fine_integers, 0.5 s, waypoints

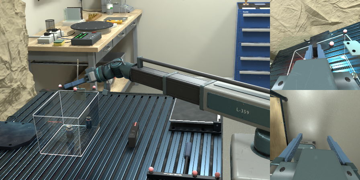R 793 -169 94, 0 0 -100, 0 -100 0, 80. L 440 981 251, -11 94 -34, 95 0 -31, 13. Camera -1067 350 821, 91 21 -35, 21 -98 -4
79340,-16854,9378,31405,3,-36,8000,43999,98114,25090,-15529,-12410,-7453,1333

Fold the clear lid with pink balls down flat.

79328,-16889,9419,31415,1,-16,8000,42802,98065,21910,-15859,-15007,-8396,974
